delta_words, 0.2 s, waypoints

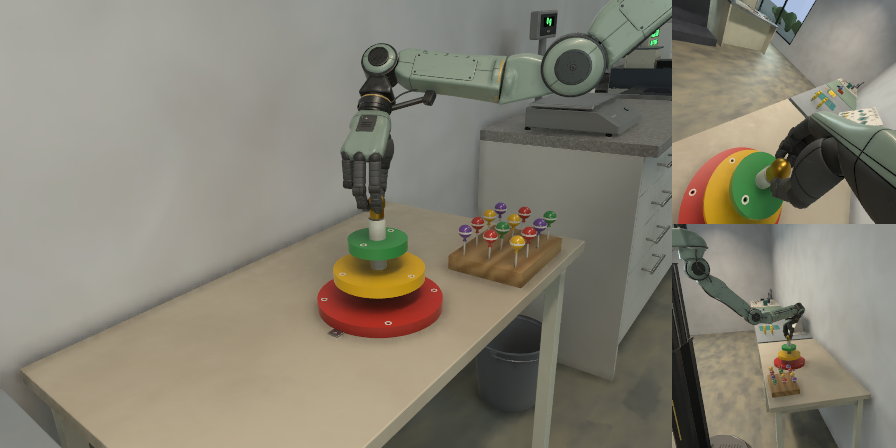R 57 325 994, 1 100 1, -38 1 -93, 26, tips 18 33 148, 31 79 149, 8 77 149, -13 48 79. Camera 547, -2 35 94, 100 6 0

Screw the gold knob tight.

R near 1 cw 33 close 17t506540484i497479494m499484493r500500494
